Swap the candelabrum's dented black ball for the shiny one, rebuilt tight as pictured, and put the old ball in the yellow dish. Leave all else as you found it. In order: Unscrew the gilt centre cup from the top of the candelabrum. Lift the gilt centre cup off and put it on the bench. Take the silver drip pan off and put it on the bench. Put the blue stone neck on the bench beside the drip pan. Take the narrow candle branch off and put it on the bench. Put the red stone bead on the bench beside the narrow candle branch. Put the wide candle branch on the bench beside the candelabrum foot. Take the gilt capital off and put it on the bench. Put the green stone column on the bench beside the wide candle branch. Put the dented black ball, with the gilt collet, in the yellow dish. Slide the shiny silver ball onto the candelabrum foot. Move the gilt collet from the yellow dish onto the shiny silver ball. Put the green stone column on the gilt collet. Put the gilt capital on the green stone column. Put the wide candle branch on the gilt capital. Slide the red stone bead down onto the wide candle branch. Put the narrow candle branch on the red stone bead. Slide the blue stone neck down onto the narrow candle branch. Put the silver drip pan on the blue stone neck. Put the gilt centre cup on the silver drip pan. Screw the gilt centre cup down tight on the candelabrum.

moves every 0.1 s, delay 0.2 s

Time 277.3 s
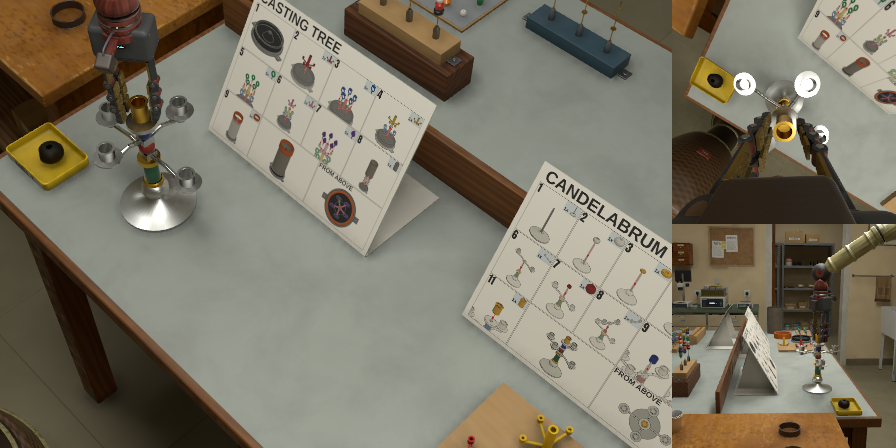C551 R420780539500600499600500507040e339661495

R499498499500442499500
R499498499500442500500
R500498499500442500500
R500499499500446499500
R499499499500465499500
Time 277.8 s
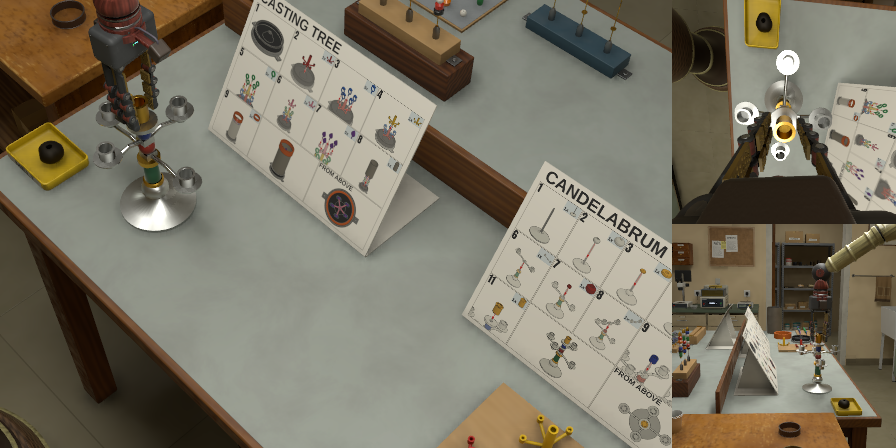C551 R420779539500600500544500590040e339661495

R498498499500486500500
hold
R500498499500501500473
R500499499
hold
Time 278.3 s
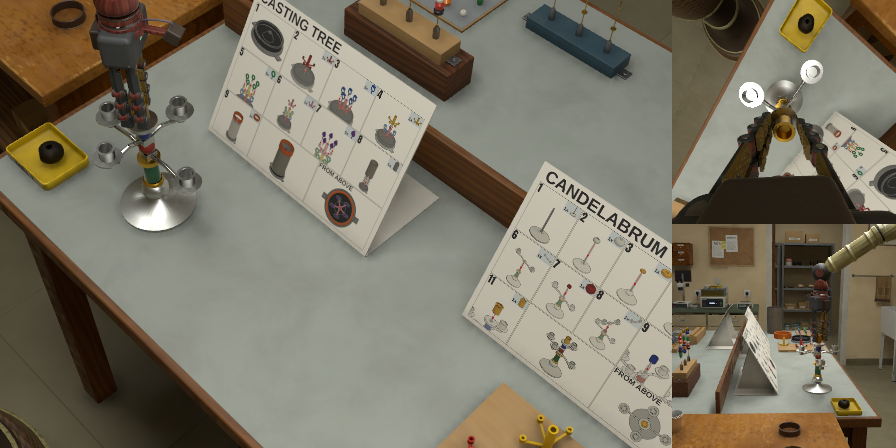C551 R420779539500600500514500599040e339661495

hold
hold
hold
hold
hold
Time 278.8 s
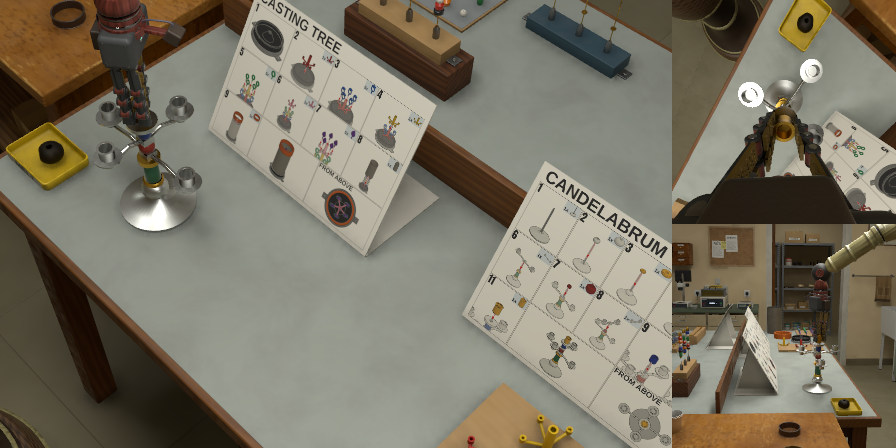C551 R421780539500600500515500599027e339661495

hold
hold
R499498499500503500500
R499498499500523500500
R499498499500544500500
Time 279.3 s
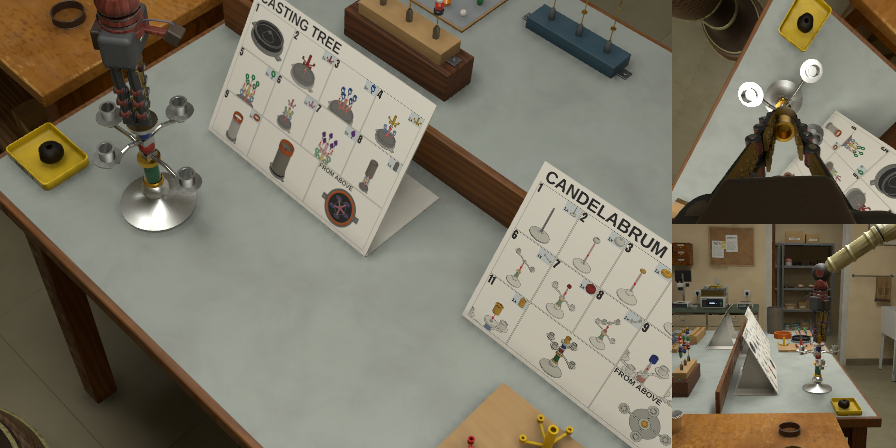C551 R421780539500600500516500599026e339661495

R499498499500556500500
R499498499500558501500
R499498499500558501500
R499498499500558501500
R499498499500558501500
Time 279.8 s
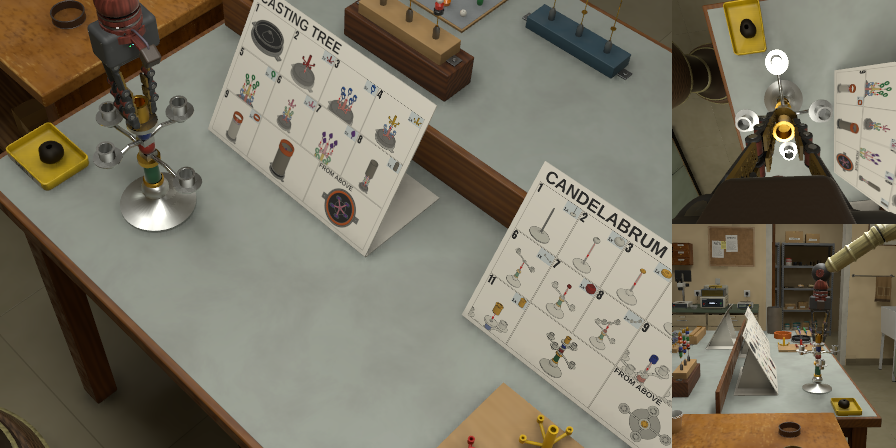C551 R421780539500600500588500547026e339661495

R499498499500558501500
R499498499500558501500
R499498499500558501500
R499498499501558501500
R499498499501558500500
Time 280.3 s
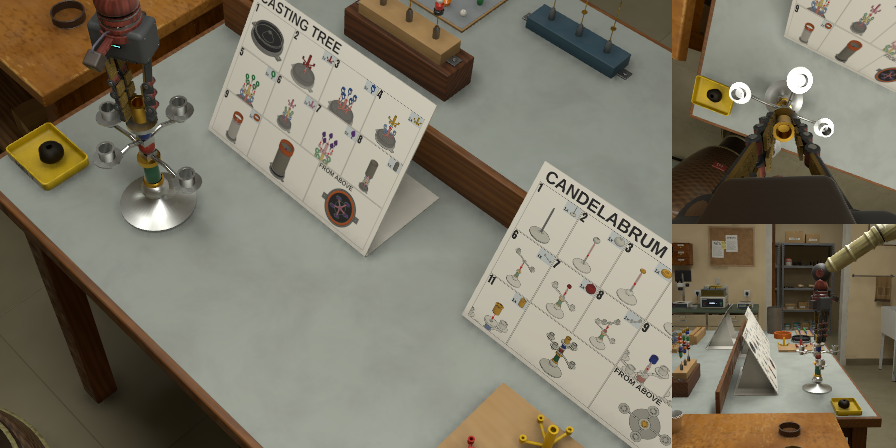C551 R420780539500600499585499447026e339661495

R499498499501558500500
R499498499500558501500
R499498499501558501500
R500498499501558500500
R500498499500558500500
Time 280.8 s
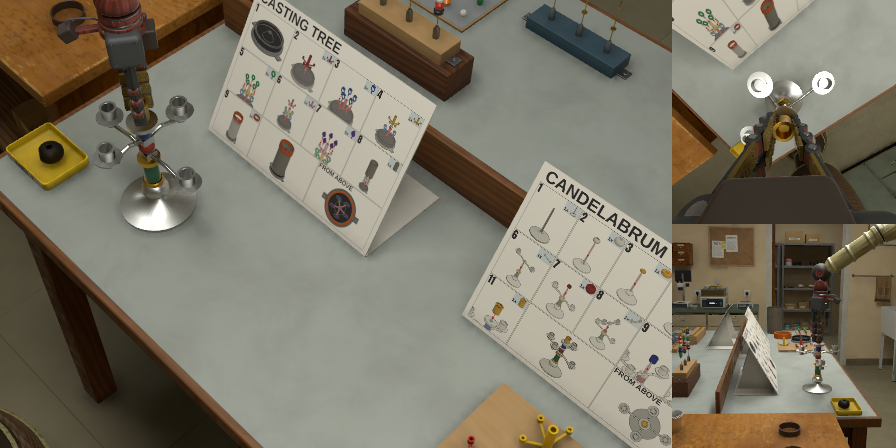C551 R420780539500600499498499400026e339661495

R500498499500558500500
R500498499500558500500
R500498499500558500500
R500498499500558500500
R500498499500558500500
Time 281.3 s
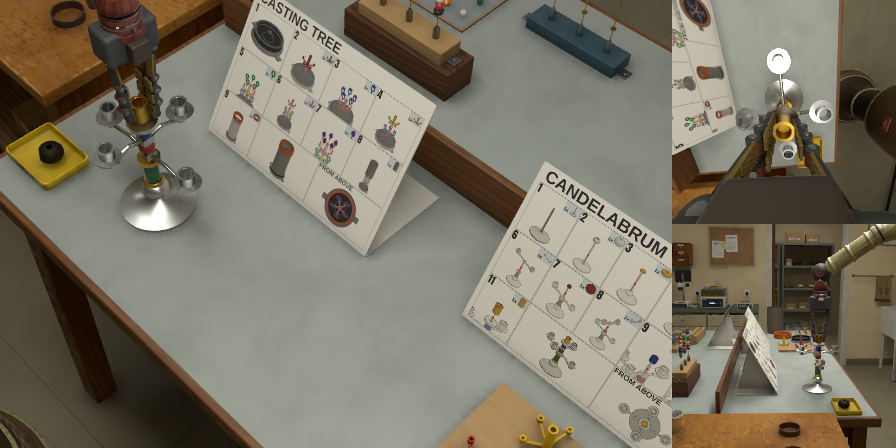C551 R420780539500600500413500451026e339661495

R499498499500558501500
R499498499500558501500
R499498498500558501500
R499498498500555500500
R499498498500535500500
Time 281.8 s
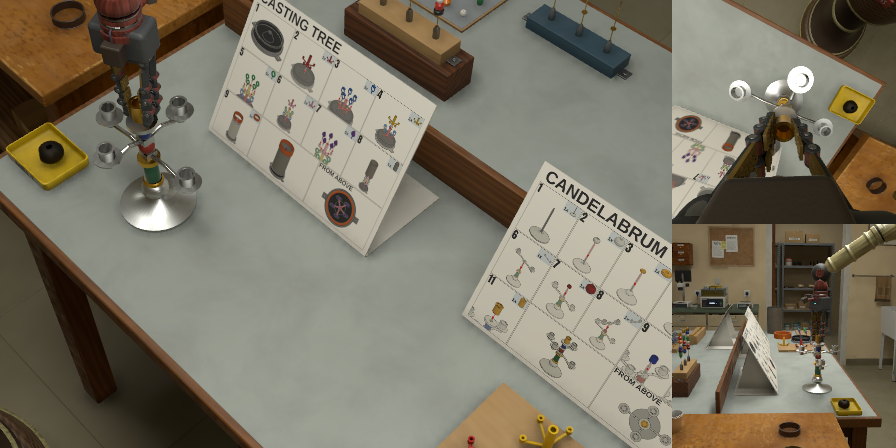C551 R420780539500600500414500551026e339661495

R499498498500514500500
hold
hold
R499498498500499500514
hold
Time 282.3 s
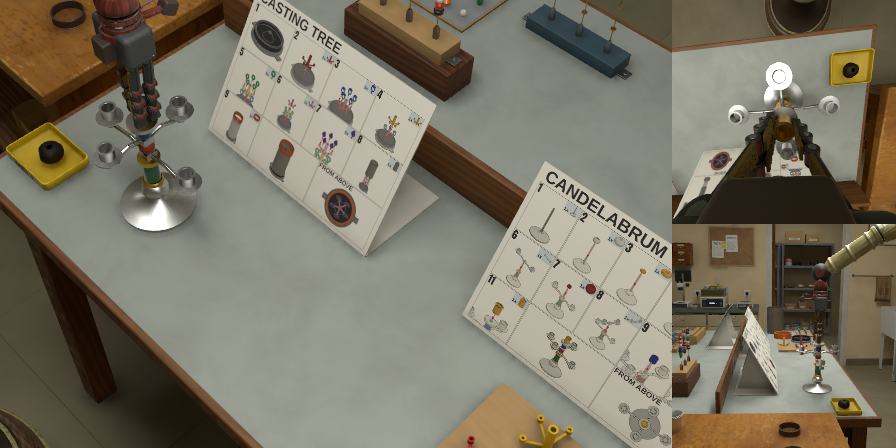C551 R420780539500600500434500575026e339660495

hold
hold
hold
hold
R500499500500496500500
R500499500500477500500
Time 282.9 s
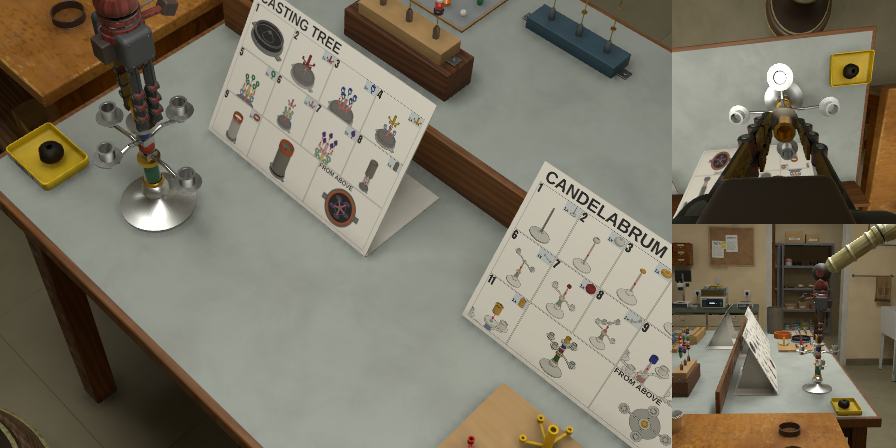C551 R420780538500600500434500575040e339661495

R499499500500456500500
R499499499500445500500
R499498499500442500500
R499498499501442500500
R499498499501442500500
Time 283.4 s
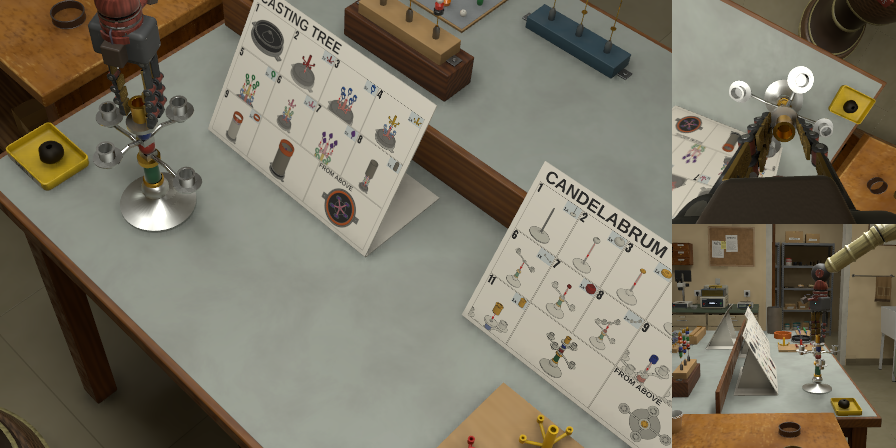C551 R420780539500600500401500512040e339661495

R499499498500442499500
R499498499500442499500
R499498499500442499500
R499498499500442500500
R499499499500442500500
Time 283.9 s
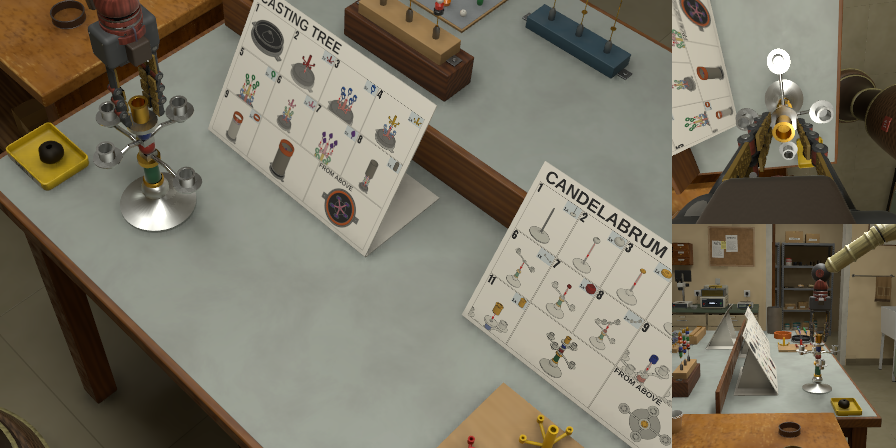C551 R420780539500600500440500420040e339661495

R500499499500442500500
R500499499500442499500
R499498499500442499500
R498498499500442500500
R499498499500442500500
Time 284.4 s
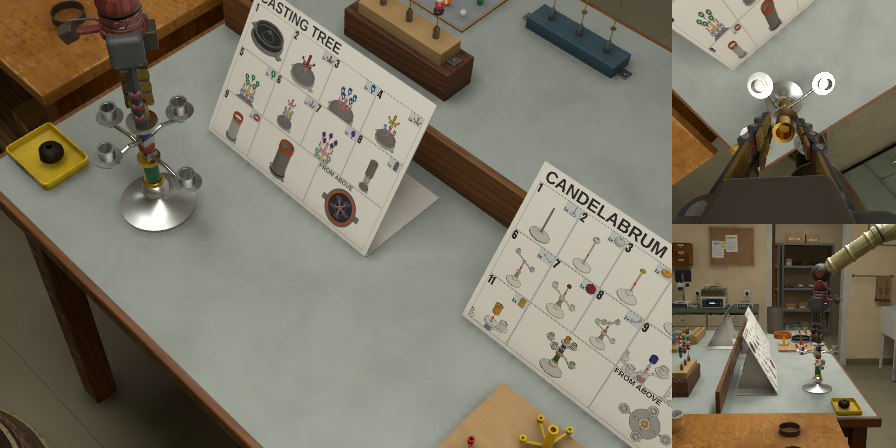C551 R420780539500600500539500408040e339661495

R500499499500442500500
R500499499500442499500
R499498499500442499500
R498498499500442500500
R499498499500442500500
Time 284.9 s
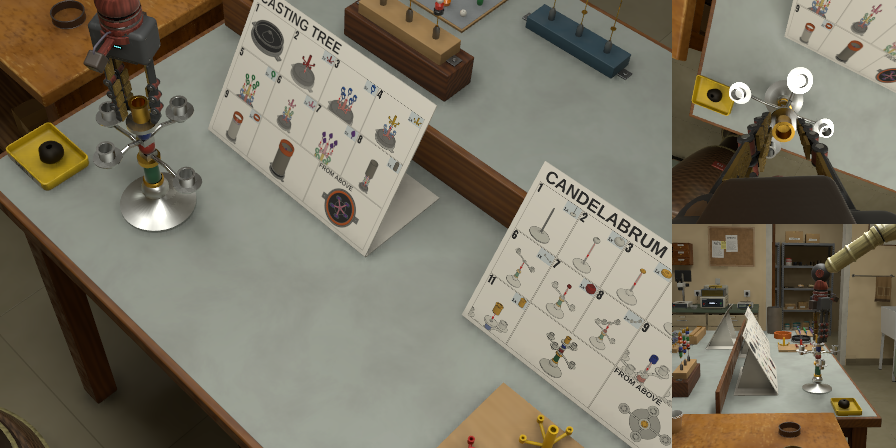C551 R420780539500600500599500487040e339661495

R500499499500442500500
R500499500501443499500
R499499500501443499500
R498498499500442499500
R499498498500445500500
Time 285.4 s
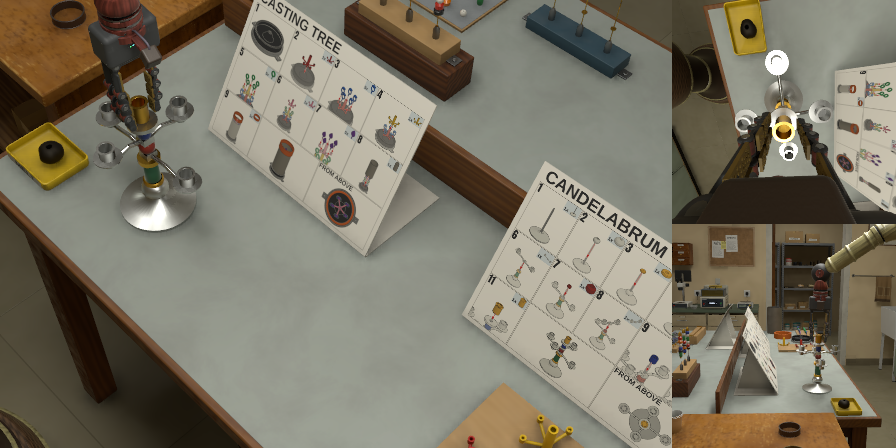C551 R420780539500600500562500578040e339661495

R499498499500465500500
hold
R499498499500498500500
R499498499500500500473
hold
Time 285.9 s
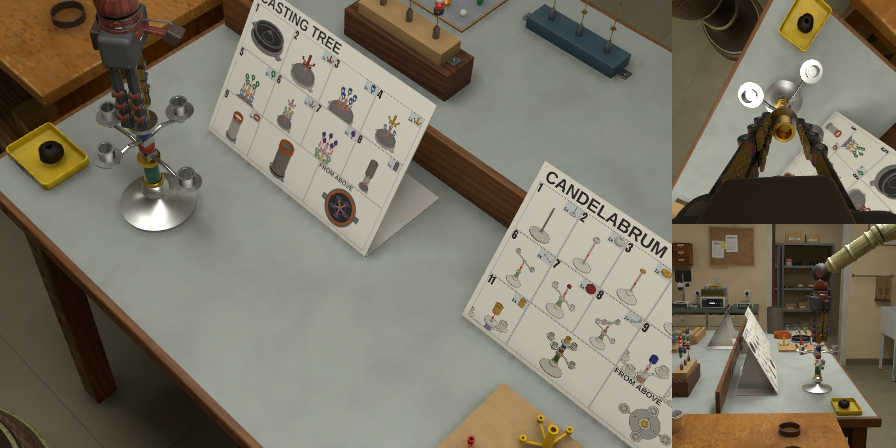C551 R420780539500600500514500599040e339661495

hold
hold
hold
hold
hold
hold
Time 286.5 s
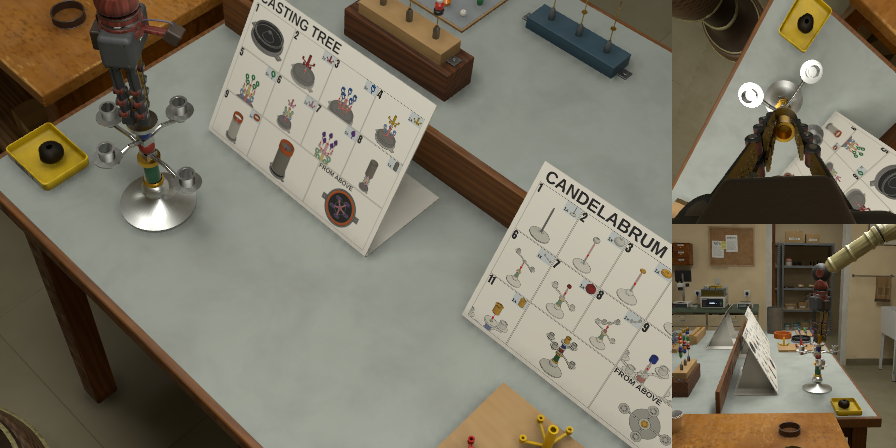C551 R420780539500600500515500599027e339661495

R499499499500504500500
R499499499500523500500
R499499499500544500500
R499499499500555500500
R499499499500558500500
